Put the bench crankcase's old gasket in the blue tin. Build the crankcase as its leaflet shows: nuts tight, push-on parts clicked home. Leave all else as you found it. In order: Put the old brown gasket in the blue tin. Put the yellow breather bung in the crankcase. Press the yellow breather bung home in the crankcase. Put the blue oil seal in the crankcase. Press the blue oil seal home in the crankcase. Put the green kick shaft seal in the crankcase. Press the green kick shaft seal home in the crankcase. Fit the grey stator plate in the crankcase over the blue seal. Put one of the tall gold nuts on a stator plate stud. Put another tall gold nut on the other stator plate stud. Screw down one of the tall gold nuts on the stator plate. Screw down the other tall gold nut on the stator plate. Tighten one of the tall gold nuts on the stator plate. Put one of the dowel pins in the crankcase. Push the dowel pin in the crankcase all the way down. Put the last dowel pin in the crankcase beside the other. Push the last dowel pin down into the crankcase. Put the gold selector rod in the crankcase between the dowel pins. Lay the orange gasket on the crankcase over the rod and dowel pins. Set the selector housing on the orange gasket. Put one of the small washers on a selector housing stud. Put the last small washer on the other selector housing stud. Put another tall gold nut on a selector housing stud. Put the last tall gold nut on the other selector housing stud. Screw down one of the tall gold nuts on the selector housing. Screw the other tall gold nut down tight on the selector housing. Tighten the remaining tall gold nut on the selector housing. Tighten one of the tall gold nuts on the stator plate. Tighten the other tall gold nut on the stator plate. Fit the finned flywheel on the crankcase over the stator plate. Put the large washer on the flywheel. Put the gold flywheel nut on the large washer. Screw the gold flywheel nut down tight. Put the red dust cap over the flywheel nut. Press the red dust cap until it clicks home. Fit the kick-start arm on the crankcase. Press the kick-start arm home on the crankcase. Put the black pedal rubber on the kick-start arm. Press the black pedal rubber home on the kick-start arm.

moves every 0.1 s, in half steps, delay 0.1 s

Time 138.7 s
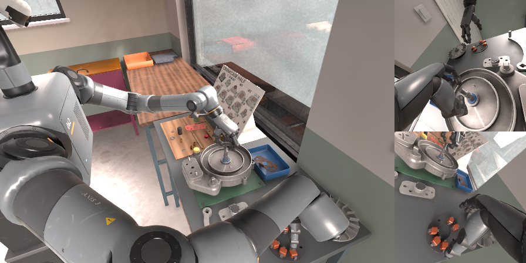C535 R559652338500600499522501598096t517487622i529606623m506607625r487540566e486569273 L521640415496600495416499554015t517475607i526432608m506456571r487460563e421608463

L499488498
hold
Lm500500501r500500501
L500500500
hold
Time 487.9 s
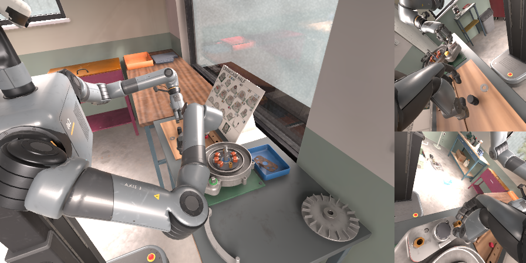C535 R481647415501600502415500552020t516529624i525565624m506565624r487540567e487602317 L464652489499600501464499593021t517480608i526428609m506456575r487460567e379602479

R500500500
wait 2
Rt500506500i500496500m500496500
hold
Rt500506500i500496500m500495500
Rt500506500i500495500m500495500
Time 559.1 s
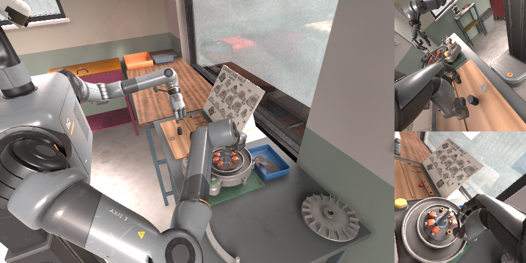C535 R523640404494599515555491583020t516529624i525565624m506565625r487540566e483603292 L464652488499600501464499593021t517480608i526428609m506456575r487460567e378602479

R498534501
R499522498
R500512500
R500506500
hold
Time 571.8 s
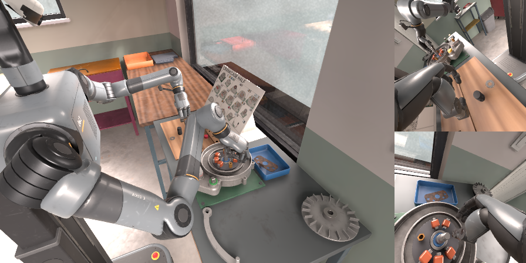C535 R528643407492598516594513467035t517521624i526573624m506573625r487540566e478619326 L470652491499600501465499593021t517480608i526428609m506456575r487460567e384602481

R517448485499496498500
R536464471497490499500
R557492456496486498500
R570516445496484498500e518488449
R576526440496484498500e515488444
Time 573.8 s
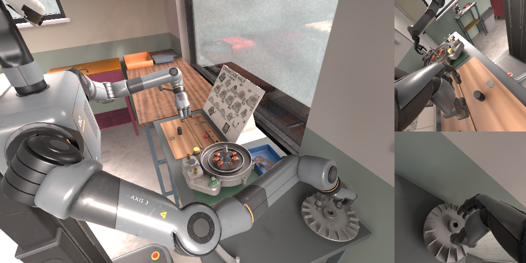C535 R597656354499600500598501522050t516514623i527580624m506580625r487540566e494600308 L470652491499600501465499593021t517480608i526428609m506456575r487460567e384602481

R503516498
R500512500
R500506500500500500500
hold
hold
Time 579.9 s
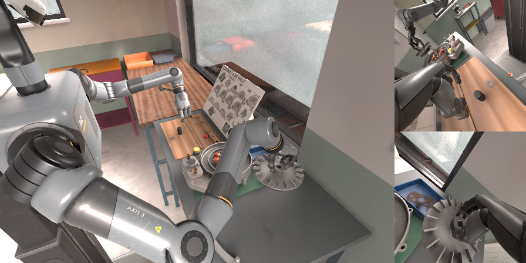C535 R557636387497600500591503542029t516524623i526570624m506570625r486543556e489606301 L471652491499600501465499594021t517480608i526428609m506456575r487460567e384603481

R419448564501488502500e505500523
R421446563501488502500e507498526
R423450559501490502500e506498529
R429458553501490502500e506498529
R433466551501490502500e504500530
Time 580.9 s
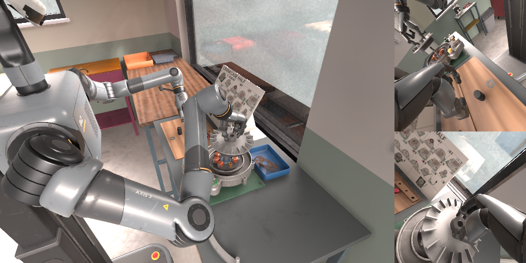C535 R522624414495600501582504558029t516524623i526570624m506570625r486543556e489608315 L470652491499600501465499594021t517480608i526428609m506456575r487460567e384602481

R482514509500498500500e495508503
R490512504e494506499
R496506500e496504498
R497500499e499502498
Rt506538484e501500497
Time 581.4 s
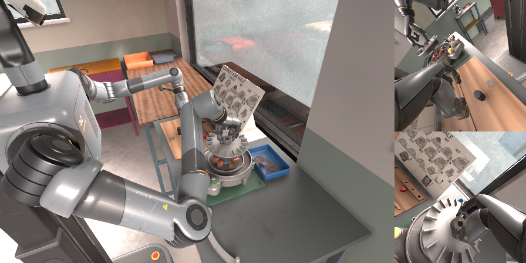C535 R520630416494600501581504558029t516524623i526570624m506570625r486543556e488610316 L471652491499600501465499594021t517480608i526428609m506456575r487460567e384602481

hold
hold
hold
hold
R494486499
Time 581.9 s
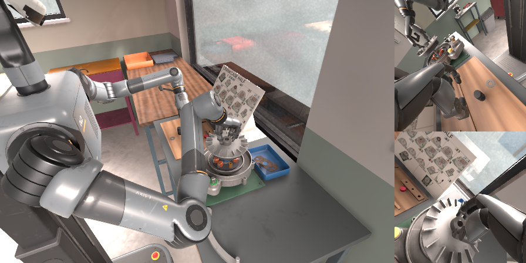C535 R520630416494600501581504558029t517524623i526570624m506570625r486543556e488610315 L471652491499600501465499594021t517480608i526428609m506456575r487460567e384603481

hold
hold
hold
R496492498499500498500
R494496499496500500500
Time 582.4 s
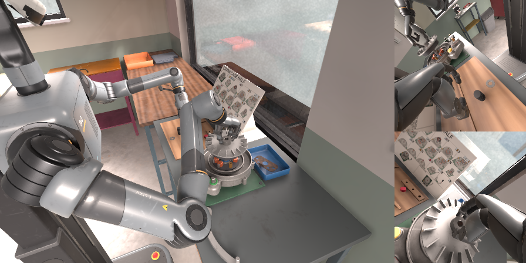C535 R519630416495600500581504558029t517524623i526570624m506570625r486543556e488610316 L471652491499600501465499594021t517480608i526428609m506456575r487460567e384603481

R493498500492500502500
R494498501
R496498500497498499500
R497498499
R499496498
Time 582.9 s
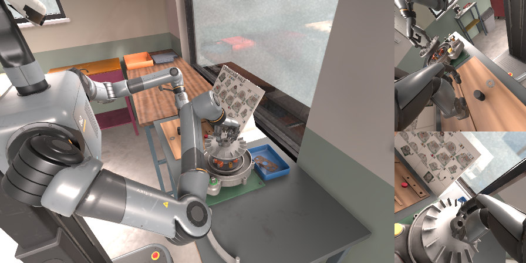C535 R519632416494600496580508559029t517524623i526570624m506570625r486543556e488610317 L470652491499600501465499593021t517480608i526428609m506456575r487460567e384603481

R499496498
R496498498
R496498498
R497498499
R497500499
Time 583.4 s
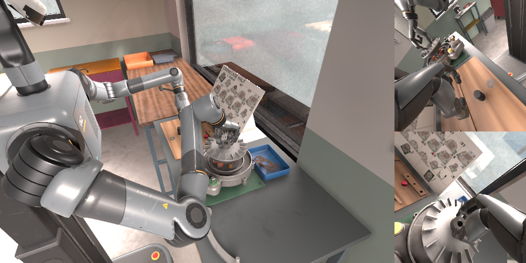C535 R519635416494600496581507559029t517524623i526570624m506570625r486543556e487610317 L470652491499600501465499593021t517480608i526428609m506456575r487460567e384603481

R497500499
R497500499
R497498499
R496500498
R496500498
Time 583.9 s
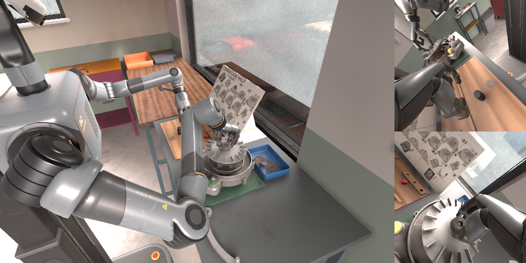C535 R519638416494600496580508559029t517524623i526570624m506570625r486543556e487611316 L471652491499600501465499594021t517480608i526428609m506456575r487460567e384603481

R497500499
R497498499
R497500499
R496502498
R496500498
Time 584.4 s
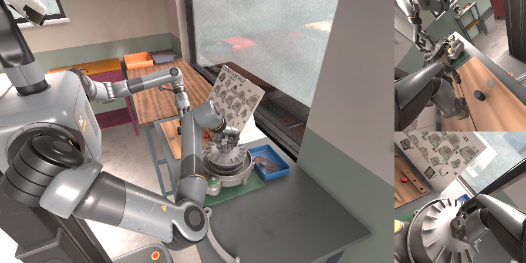C535 R519641416494600496581508559029t517524623i526571624m506570625r486543556e486612316 L471652491499600501465499594021t517480608i526428609m506456575r487460567e384603481

R496498498
R497500499
R496500500t505537485
R496500498
R496498498
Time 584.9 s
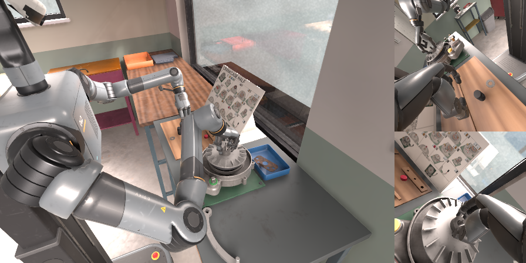C535 R519644416494600496581507559029t517524623i526571624m506570625r486543556e485613315 L471652491499600501465499594021t517480608i526428609m506456575r487460567e384603481

hold
hold
R496496498t504533488i499482495m500482493
Rt501516496i499492498m500492497
Rt500499500i500501500m500501500
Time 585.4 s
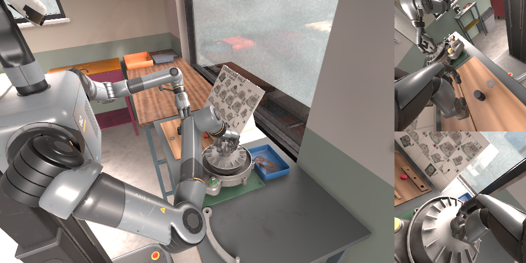C535 R519645416494600496581507559030t517524623i526571624m506570625r486543556e485613315 L470652491499600501465499594021t517480608i526428609m506456575r487460567e384602481

R497496499i500501500
Rt500499500i500501500m500501500
Rt500499500i500502500m500502500
Rt500497500i500503500m500503500
Ri500503500
Ri500501500
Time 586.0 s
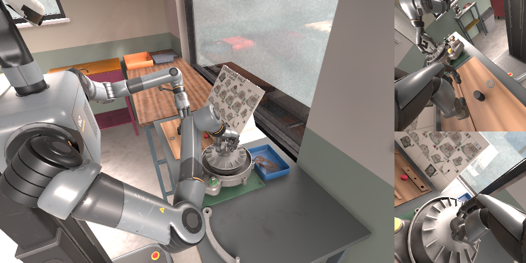C535 R519644416494600496581507559038t517520624i526575625m506575625r486543556e485613315 L470652491499600501465499594021t517480608i526428609m506456575r487460567e384603481

Rt500498500i500499500m500499500r500499504
Rt500499500i500498500r500498506
Rt501500500r500498507
Rt500501500r500499505
R499490498r500500504
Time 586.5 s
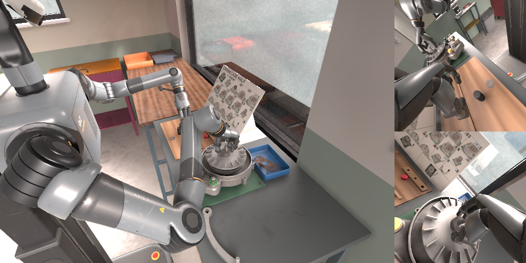C535 R519644416494600496581507559039t517518624i526574625m506574625r487541563e485613315 L470652491499600501465499594021t517480608i526428609m506456575r487460567e384603481

R499478498r500500502
R500472500e511486503
R500474500
R499482498r500500501
hold
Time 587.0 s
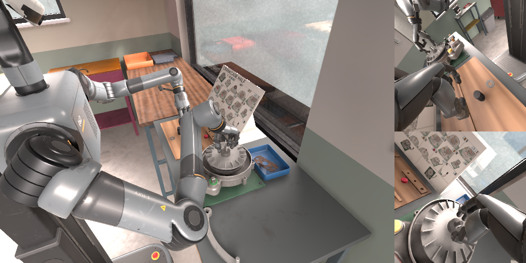C535 R518639416494600496581507559038t517519624i526574625m506574625r487541565e487611316 L470652491499600501465499594021t517480608i526428609m506456575r487460567e384602481

hold
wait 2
R501500502
R504502502
hold
hold
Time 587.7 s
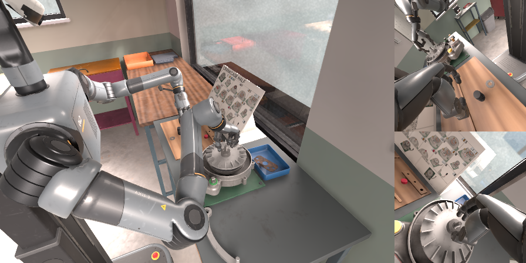C535 R519639416494600496581507559038t517519624i526574625m506574625r487541566e487611316 L470652491499600501465499594021t517480608i526428609m506456575r487460567e384602481

R499498498m500499500 L499500498
R499486498t500501500 L491506494500504500500
R500472496t501510498i500495499m500495498r500500499 L483514487500510500500
R502466480t500502500i500498500m500497500r500500501 L473524479500514500500
R507470458500498500500t501506499i500497500m500496499r500499500 L465530474500518500500
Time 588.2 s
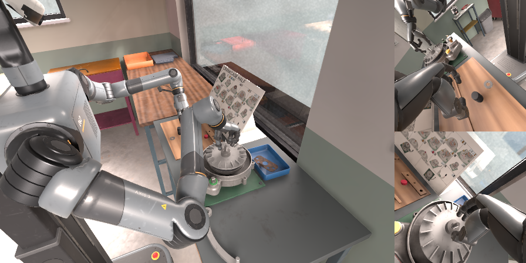C535 R519635415494600496581507559031t517524623i526572624m506571624r487541566e488610315 L468654489499600501469499595021t517480608i526428609m506456575r487460567e382603480

R512486432499496498500t501518496i499491499m500491498r500500498 L457538468500524500500
R515504409501494497500t500502500i500499500m500499500r500499500 L452544464501526502500
R515514399502492499500t501511498i500494499m500494499r500500498 L463544471501518502500
R518516395502492499500t499489503i500504501m500505502r500500502 L477542481500512500500
R519516397501492497500m500504501 L490534492
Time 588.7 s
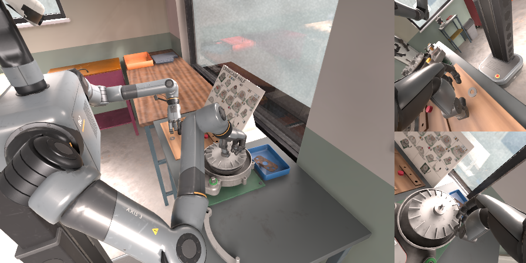C535 R523634393496600497577505563016t518533622i525566624m506565623r487540565e482611292 L457665481499600501488499599021t517480608i526428609m506456575r487459567e376606478

R519516397501492497500t499490502e462478404 L497526499
R517514398499492498500 L498516501
R517514398499494498500 L499510498
R517514398502494499500
R517514405502494499500 L500502500
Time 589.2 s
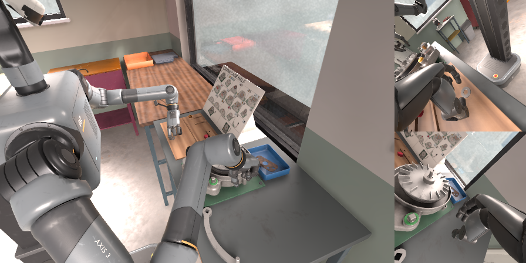C535 R528638365499600498573503568030t517524624i526570625m506570625r487540567e470603267 L456671480499600501489499599021t517480608i526428609m506456575r487459567e376607477

R513514422501494497500
R511514437499496498500
R508516460500496500500
R504520479
R502518492
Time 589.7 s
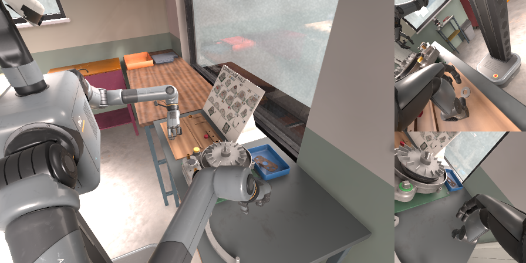C535 R532642347500600499570501572030t517524624i526570625m506570625r487540567e461597257 L456671480499600501489499599021t517480608i526428609m506456575r487459567e376607477

R501512497
hold
hold
hold
L499508498500502500500
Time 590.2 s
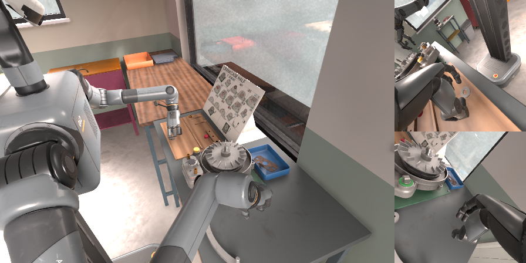C535 R532644347500600499570501572030t517524624i526570625m506570625r487540567e461598258 L456671480499600501489499599021t517480608i526428609m506456575r487459567e376607477

L499516498
L499518498
L500514500497500499500
L498510501
L498508501500500500500
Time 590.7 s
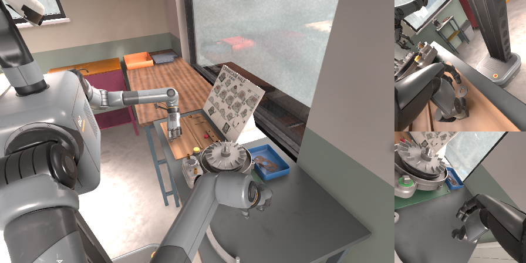C535 R532644347500600499570501572030t517524624i526570625m506570625r487540567e461598258 L456675480499600500490500600021t517480608i526428609m506456575r487459567e377609476

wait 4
L500502500
hold
hold
L500502500
Lt500501500i500499501
hold
hold
Lt500495500i500504500
hold
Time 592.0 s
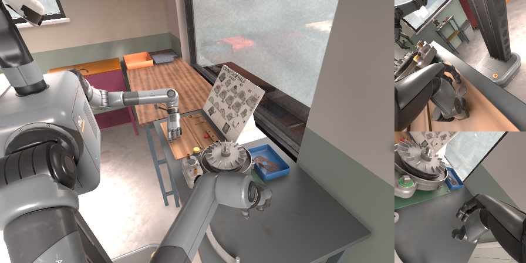C535 R532644347500600499570501572030t517524624i526570625m506570625r487540567e461598258 L456676480499600500490500600021t517480608i526428609m506456575r487459567e377609476

Li500505500
L500502500i500505500
Lt500498500
Li500504500
Lt500497500i500504500
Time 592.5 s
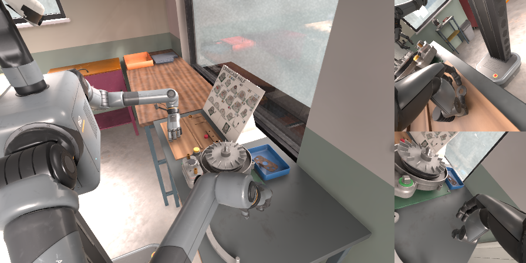C535 R532644347500600499570501572030t517524624i526570625m506570625r487540567e461598258 L456676480499600500490500600013t517475607i526435608m506456575r487459567e377609476

Lt500501500i500500501
Lt500498499i500502499m500500498r500500499
Lm500500497r500500497
Lt501497499i500503499
L500502500m500500497r500500497
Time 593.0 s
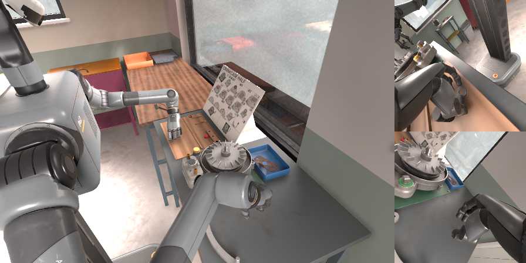C535 R532644347500600499570501572030t517524624i526570625m506570625r487540567e461598258 L456676480499600500490500600012t517474607i526435608m506456572r487459564e377609476

Lm500500497r500500497
Lm500500497r500500497
Lm500500497
L500498500r500499498
L500492500
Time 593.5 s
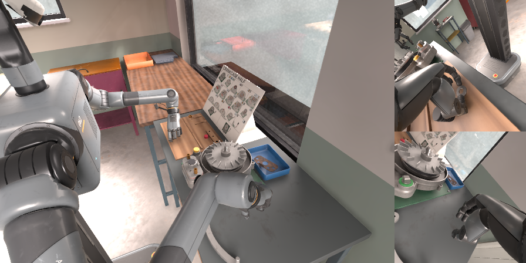C535 R532644347500600499570501572030t517524624i526570625m506570625r487540567e461598258 L456676480499600500490500600011t518474607i526435609m506456568r487459561e377609476

L500486500
R500500500 L500482500
L500478500
L500474500
L504464495
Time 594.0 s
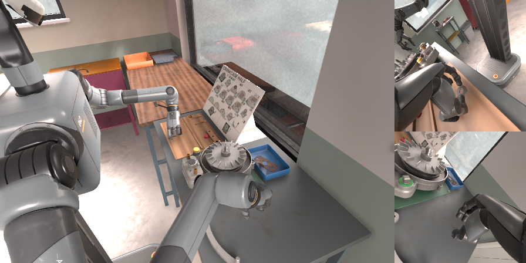C535 R532644347500600499570501572030t517524624i526570625m506570625r487540567e461598258 L456670480499600500490500600011t518474607i526435609m506456568r487458560e376607477

L510454489500496500500
L523454476500492500500
L540466459500486500500
L554472443500482500500
L563470435500478500500
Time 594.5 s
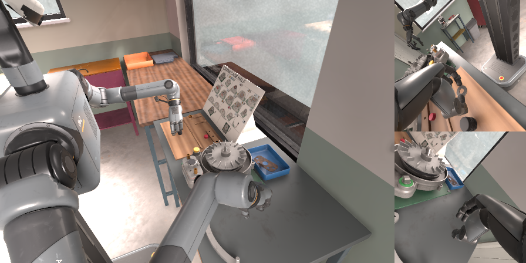C535 R532644347500600499570501572030t517524624i526570625m506570625r487540567e461598258 L464660471499600500480499598011t518474607i526435609m506456568r487458560e378607477

L569468432500476500500
L569468432500476500500
L569468432499476498500
L569468429499474498500
L568468430499474498500
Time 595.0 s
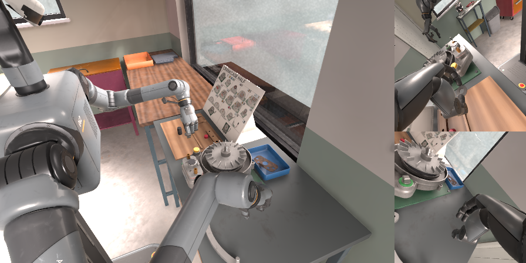C535 R532644347500600499570501572030t517524624i526570625m506570625r487540567e461598258 L484651452498600500458499591011t518474607i526435609m506456568r487458560e389611475

L568468430499476498500
L570468431500476500500
L570468431500476500500
L567468433499476498500
L564468432501476497500t500499500i500504498m500500499
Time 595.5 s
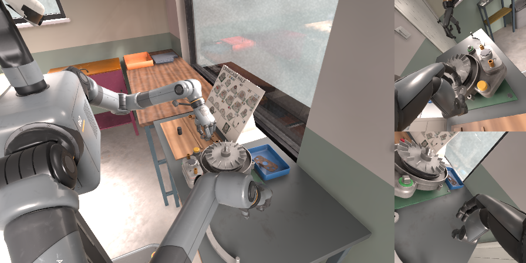C535 R532644347500600499570501572030t517524624i526570625m506570625r487540567e461598258 L503642433498600500439499579011t518474607i526435609m506456568r487458560e406614471

R498500501 L562470436502478499500
L558472441499480498500
L552476447499482498500
L544480457500484500500e544502468
L534490467499488498500
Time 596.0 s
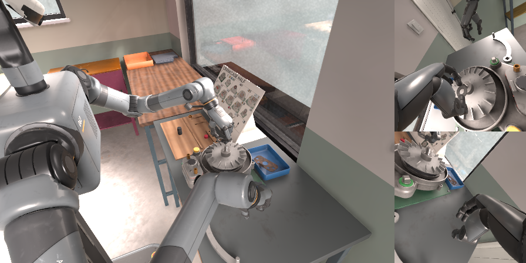C535 R532644347500600499570501572030t517524624i526570625m506570625r487540567e461598258 L518635418498600500425499566012t518474608i526436609m506456567r487458560e422614463

L520506479499492498500
L508514490
L502512499
L500508500
hold
